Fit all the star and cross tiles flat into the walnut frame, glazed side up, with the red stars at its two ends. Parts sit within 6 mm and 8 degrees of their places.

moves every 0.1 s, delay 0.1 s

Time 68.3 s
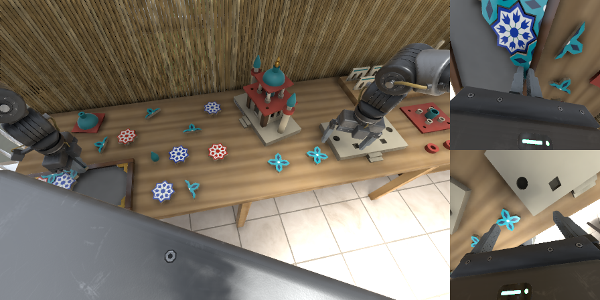C557 R597641346500600500597500475110e616541295 L380652328501600499481501598009e348553286 E517557

L500505500
L500505500
L500505500
L501504499
L501503500
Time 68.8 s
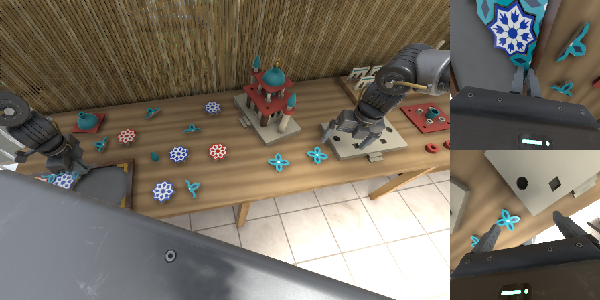C557 R597641346500600500597500475110e616541295 L380655328501600499481501598009e349553287 E517557

L500502500500500500510
L500500500500500500509
L500500500
hold
hold
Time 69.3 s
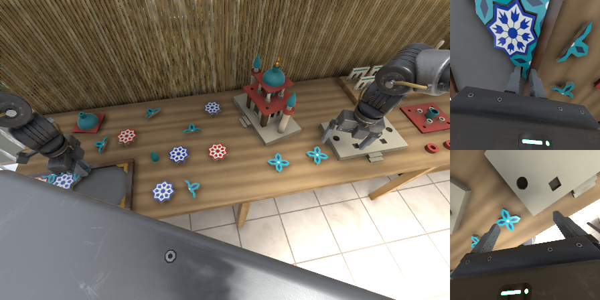C557 R597641346500600500597500475110e616541295 L380655328501600499481501598018e349553287 E517557

hold
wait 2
L500493500
L501486500500500500506
L507480503
L515477507
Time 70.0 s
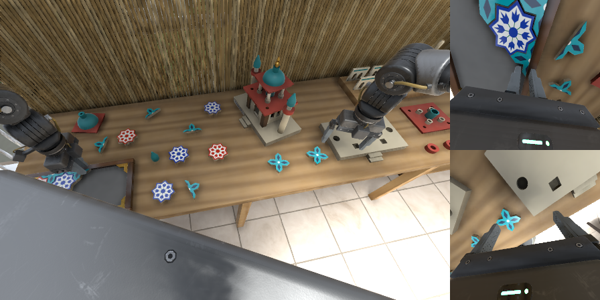C557 R597641346500600500597500475110e616541296 L381651328501600499481501598021e349553286 E517557

L528476515
L541478521
L550486525
Re499500500 L553495527e531490557
L555500527500501500500
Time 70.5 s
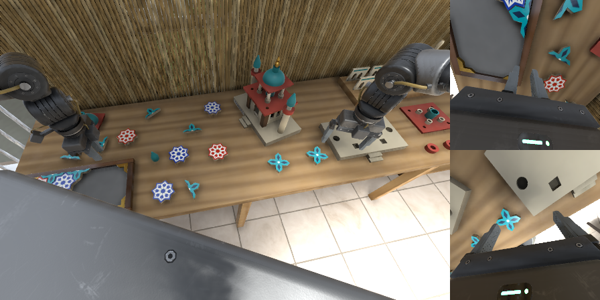C557 R597641346500600500597500475110e616541295 L402642339501600499481501598024e357549306 E517557

L554499528
L554500526
L554500527
L555500527
L554500527500501500500
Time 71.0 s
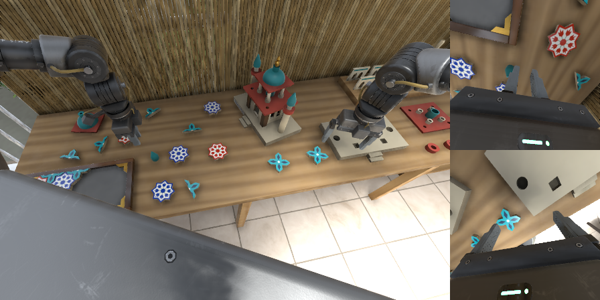C557 R597641346500600500597500475110e616541295 L430642353500600499482501598024e380546331 E517557

L554499527
L554501527
L554509527e554503527
L553517527
L549522525
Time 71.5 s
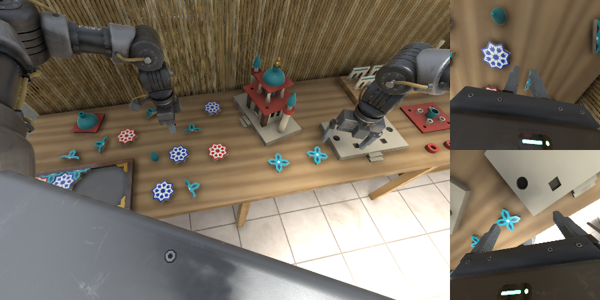C557 R597641346500600500597500475110e616541296 L458646367500600499483501599024e409549346 E517557

L543521522
L531518515
L518514509
L508510505
L502506502
